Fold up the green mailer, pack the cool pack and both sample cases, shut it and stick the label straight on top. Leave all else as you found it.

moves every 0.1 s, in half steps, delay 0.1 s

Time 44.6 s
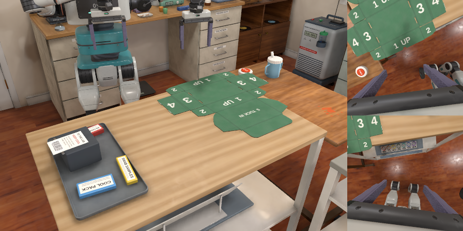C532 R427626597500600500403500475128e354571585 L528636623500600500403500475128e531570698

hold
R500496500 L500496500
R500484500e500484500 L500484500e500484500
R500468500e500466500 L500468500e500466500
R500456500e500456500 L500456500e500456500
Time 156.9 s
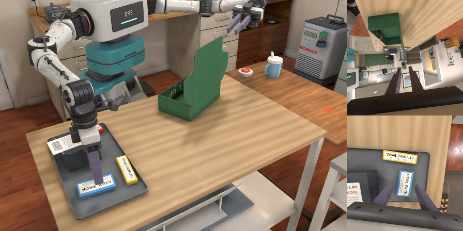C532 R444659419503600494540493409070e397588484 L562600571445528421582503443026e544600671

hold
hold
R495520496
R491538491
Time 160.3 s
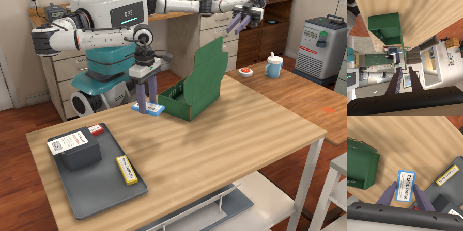C532 R484645498500600499447499415058e407578486 L562600571445528421582503443026e544600671

R572504597503512499500e586492520
R571506594503506499500e585492526
R574506593
R575504592501502498500
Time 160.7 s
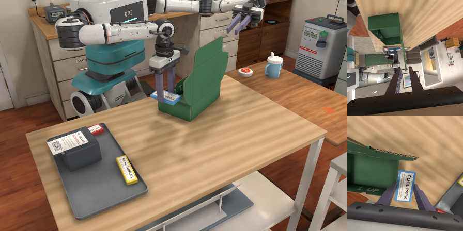C532 R498646517500600500443500418058e427576492 L562600571445528421582503443026e544600671

R575506592
R575506590
R575506590e583502563
R575506590e581500573
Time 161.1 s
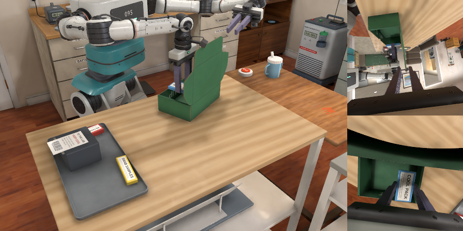C532 R515648537500600500443500418058e447577505 L562600571445528421582503443026e544600671

R575504592e578506580
R569504585e568506582
R547502557
R523502526
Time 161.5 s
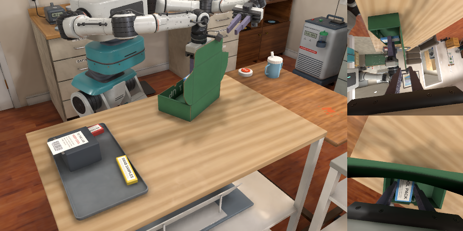C532 R528649555500600500443500418058e461578521 L562601571445528421582503443026e544600671

R508500506
hold
hold
R501534498500498500500
R501570498
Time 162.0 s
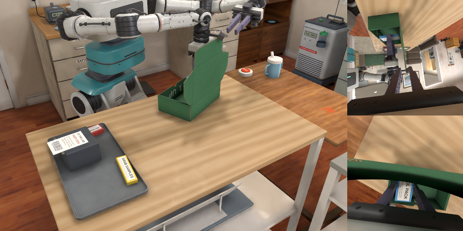C532 R530652556500600500443500418058e462580522 L562600571445528421582503443026e544600671

R500584500
R500576500
R500558500
R500538500500498500508e501516503
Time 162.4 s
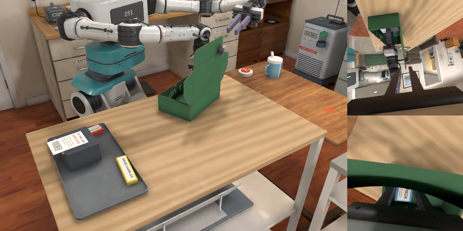C532 R530667556500600500444500417058e463589522 L562600571445528421582503443026e544600671

R500520500e503504503
R501506498
hold
hold
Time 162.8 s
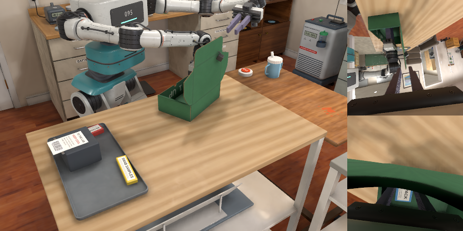C532 R530671556500600500444500417066e463590523 L562600571445528421582503443026e544600671

R500500500
hold
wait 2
R500464500
R500424500
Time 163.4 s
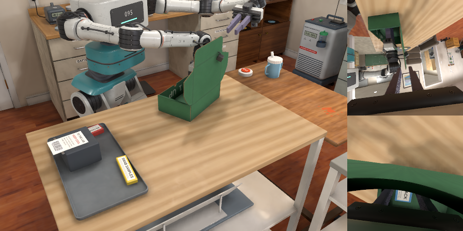C532 R530665555500600500444500417066e463589522 L562600571445528421582503443026e544600671

R500400500
R494398495500500500481e493442497
R465432457
R434476419
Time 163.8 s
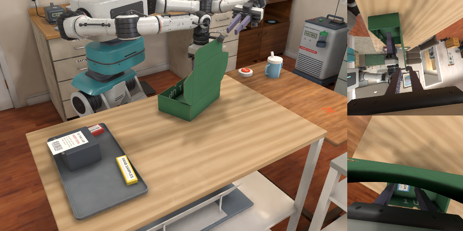C532 R527648552501600500444500417066e459578518 L562600571445528421582503443026e544600671

R421496400
R419496399e416492419
R418496401e411490430
R418498401
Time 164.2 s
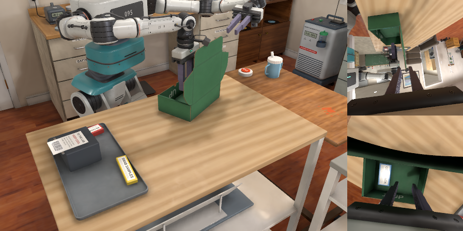C532 R509647530501600500444501417047e439576499 L562600571445528421582503443026e544600671

R418498401
R421496400
R423498399499504502500e408504464
R424500397499506502500e415502474
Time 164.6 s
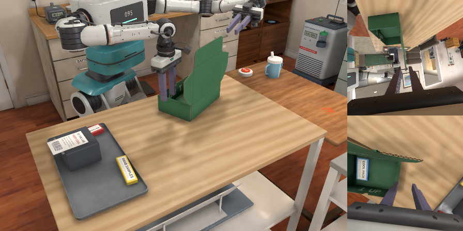C532 R491646507501600500443501418047e418578488 L562600571445528421582503443026e544600671

R432504394499510502500e421508481
R439508388499516502500e435512488
R447512385499522502500e449514492
R452514383499526502500e465512495
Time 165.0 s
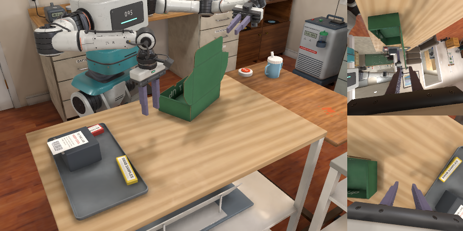C532 R476648479500600501432501427047e402580485 L562600571445528421582503443026e544600671

R458518381499528502500e479510497
R463520379500530500500e492508498
R465520380498532499500
R467522381497532501500
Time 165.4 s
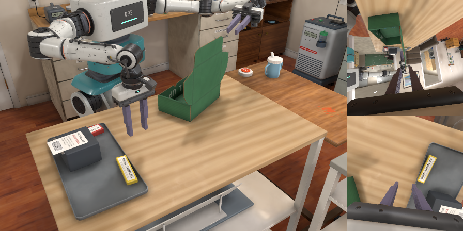C532 R469652456500600501419501442047e399582485 L562600571445528421582503443026e544600671

R469532391497530501500
R475540407498526499500
R487534443498516499500
R498522481
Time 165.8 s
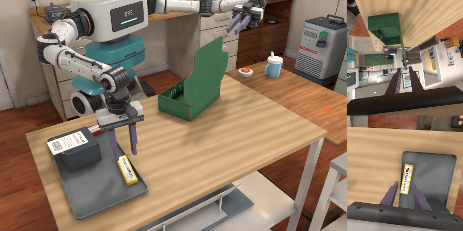C532 R462659436500600502409501458047e406587485 L562600571445528421582503443026e544600671

hold
R504502502
hold
hold
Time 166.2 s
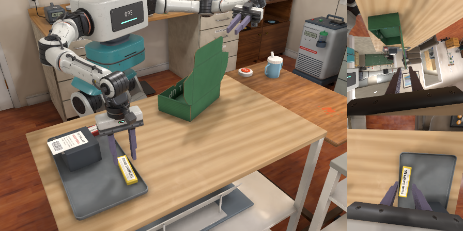C532 R463660436500600501409500458047e406588485 L562600571445528421582503443026e544600671

hold
R500500500
R500510500
R502526501497500501500
R502536501
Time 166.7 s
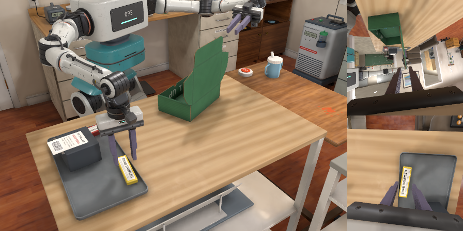C532 R463663436500600500409500458047e406589485 L562600571445528421582503443026e544600671

R500536500
R496528498
R489512495
R482502492
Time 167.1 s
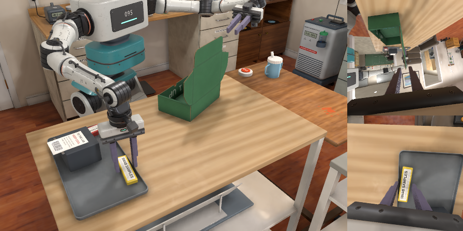C532 R463669436500600499409499458047e406591485 L562600571445528421582503443026e544600671

R482500492
R485504493
R493510497e498498499
R498510499e503494499
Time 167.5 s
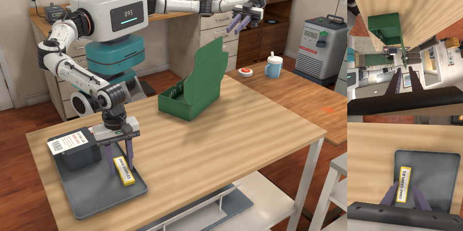C532 R459670434500600499409500458047e404591485 L562600571445528421582503443026e544600671

R502506501e504500500
hold
R500502500
R500500500500502500500
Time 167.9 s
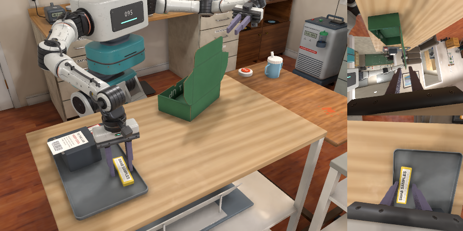C532 R459671434500600499409500458047e404591485 L562600571445528421582503443026e544600671

R500500500500502500485
hold
hold
hold
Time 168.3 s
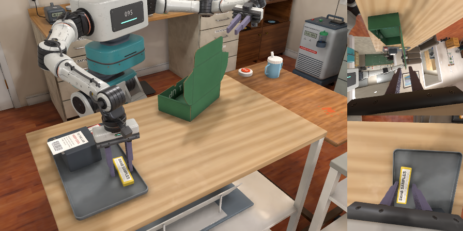C532 R459671434500600499409500459041e404591485 L562600571445528421582503443026e544600671

hold
hold
R498500499500500500497
hold
R500500500
